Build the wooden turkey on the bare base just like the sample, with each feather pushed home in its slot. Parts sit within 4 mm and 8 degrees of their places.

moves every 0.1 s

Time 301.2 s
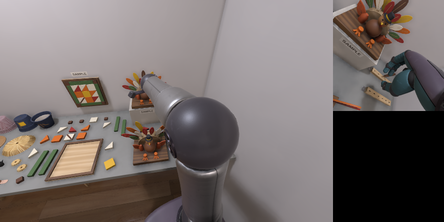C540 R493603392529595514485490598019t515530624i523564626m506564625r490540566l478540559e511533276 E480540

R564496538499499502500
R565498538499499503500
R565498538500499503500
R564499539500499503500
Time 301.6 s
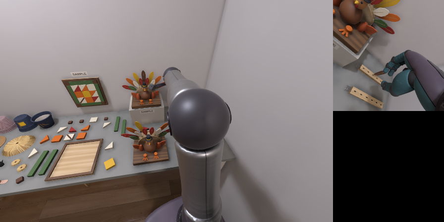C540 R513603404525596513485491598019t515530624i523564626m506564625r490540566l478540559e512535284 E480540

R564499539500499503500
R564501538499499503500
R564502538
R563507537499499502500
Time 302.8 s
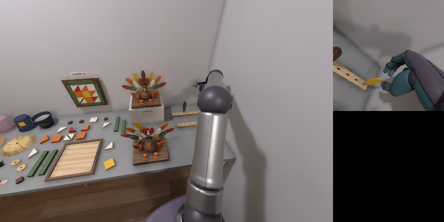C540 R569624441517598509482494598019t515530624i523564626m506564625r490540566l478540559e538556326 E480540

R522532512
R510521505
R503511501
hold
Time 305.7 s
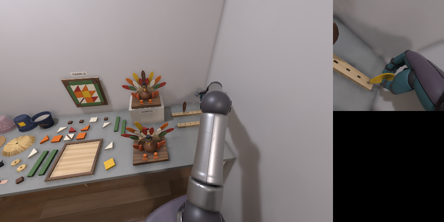C540 R572642444515598510482493598009t515534624i523559626m506559625r490540566l478540559e543565334 E480540

Rt500504500i500494500m500495500
Rt500504500i500494500m500495500
Rt500504500i500495500m500495500
Rt500503499i500497499m500499499
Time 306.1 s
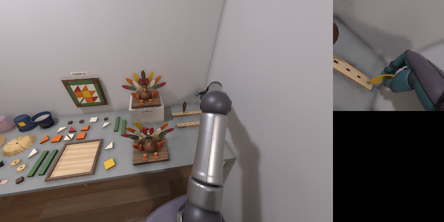C540 R572642444515598510482493598001t515537625i524553626m506553626r490540566l478540559e543565334 E480540

Rt501510496i499495497m500497497r500501498l501500498
Rt502516493i498494496m499495496r500500497
Ri498494497m499493497r500500497l501500497
R500495499t502514495i498492497m499493497r500500497
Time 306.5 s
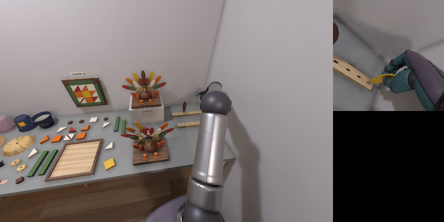C540 R572642444515598510482493598000t515539623i524553625m506554625r490540563l479540557e543565334 E480540

R500490499r500500497l500500498
R500484499r500500497l500500498
R500481499r500500497l500500498
R500479499
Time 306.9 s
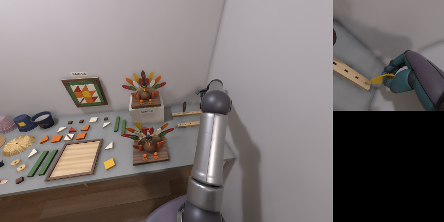C540 R572638444515598510482493598000t515539624i524552625m506554625r491540559l479540554e543564333 E480540

R500479499r500501497l500501498
R500484499
hold
Rr499501499l500501498
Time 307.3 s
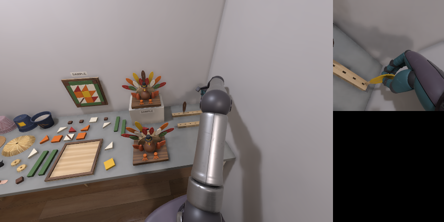C540 R572633444515598510482493598000t515539624i524552625m506554625r491541557l479541552e542563332 E480540

hold
hold
R492494492500500501500r500502499
R483489485500500502500
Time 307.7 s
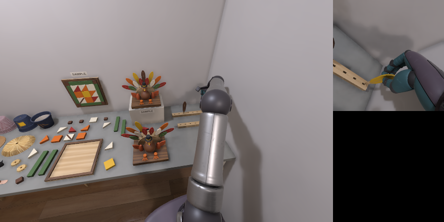C540 R572633443515598509482493598000t515539624i524552625m506554625r490543556l478541551e542563332 E480540

R470480474500501504500
R461475466500501506500
R454471460500501507500
R452469457500501507500
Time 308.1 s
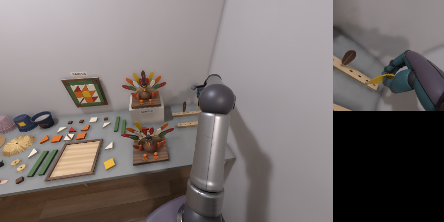C540 R559625433509599510483492598000t515539624i524552625m506554625r490543556l478541551e537553322 E480540

R450471456499501507500
R449474455499501507500
R448480454499501507500
R447485453499501507500
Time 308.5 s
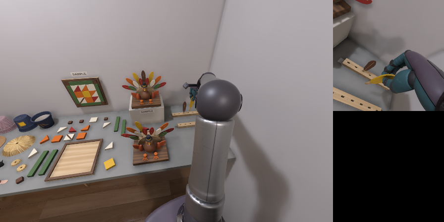C540 R543617419502600509485491599000t515539624i524552625m506554625r490543556l478541551e531542307 E480540

R446490453499501508500
R446495453499501508500
R446498453499501508500
R446499452498501507500
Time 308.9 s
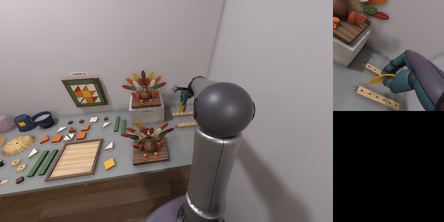C540 R525615404493599509487491599000t515539624i524552625m506554625r490543556l478541551e526536292 E480540

R446499452498501507500
R446499452499501507500
R446500453499501507500
R446500453499501507500
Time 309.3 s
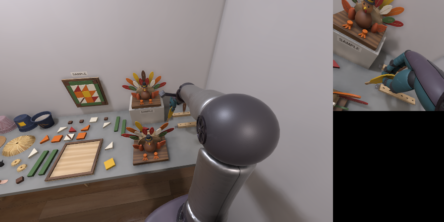C540 R507615389486599508490491599000t515539624i524552625m506554625r490543556l478541551e525533278 E480540

R448501455499501507500
R452503458499501507500
R462509468
R473514480
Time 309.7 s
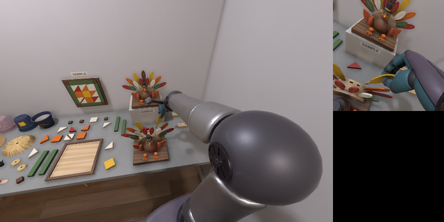C540 R490616375480598507491491599000t515539624i524552625m506554625r490543556l478541551e525532266 E480540

R485513490
hold
hold
R500500499500500501500
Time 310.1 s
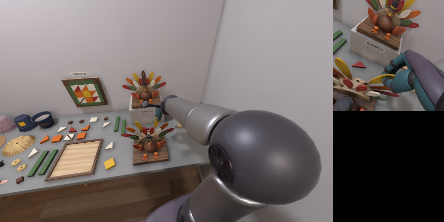C540 R488619373479598507491491599000t515539624i524552625m506554625r490543556l478541551e525532266 E480540

hold
hold
hold
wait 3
R502500500
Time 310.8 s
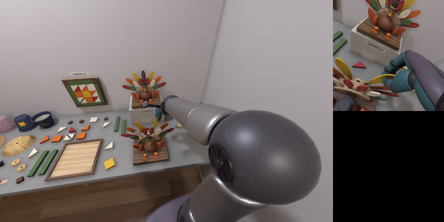C540 R487619373479597507492491599000t515539624i524552625m506554625r490543556l478541551e525532266 E480540

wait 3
R501500500
hold
hold
R501500499
R500501498
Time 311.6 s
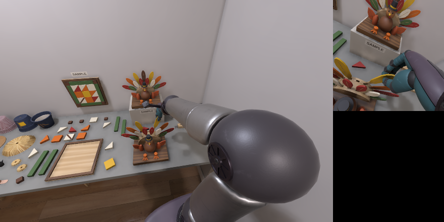C540 R488619373479597507492491599000t515539624i524552625m506554625r490543556l478541551e525532267 E480540

R500503498
R500505500
R500507501
R500508502
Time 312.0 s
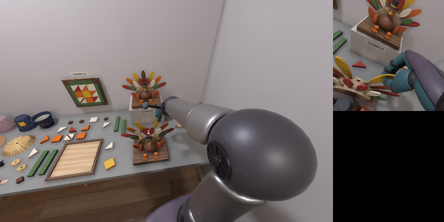C540 R488620373479597507491491599000t515539624i524552625m506554625r490543556l478541551e525532267 E480540

R499508500
R497508499t503514495i497491496
R497507497
hold
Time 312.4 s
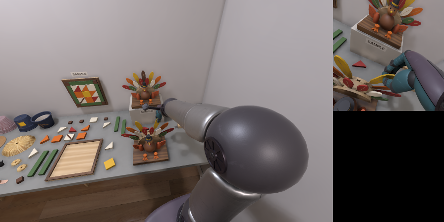C540 R489623376479597507491491599000t515539624i523552625m506553625r490543556l478541551e526533271 E480540

hold
hold
hold
R498506499t504521491i498488495m500491495
R496510499t504525489i498487494m499489494
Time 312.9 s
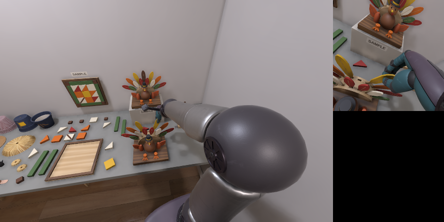C540 R489624375479597507492491599000t515539624i523552625m506553625r490543556l478541551e526533271 E480540

R495514498
R495515498i497486494
R496512498
hold
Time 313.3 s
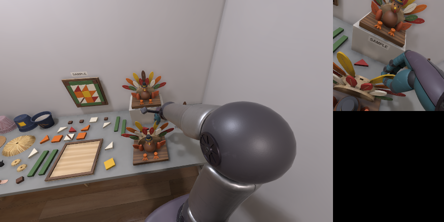C540 R487628375479597507491491599000t514539624i526551625m504553625r490543556l478541551e525533273 E480540

hold
hold
R500502499t504519492i495490495m501491495
R500500499t501507498i498497499m501497499
Rt500499500i500501500m499501500
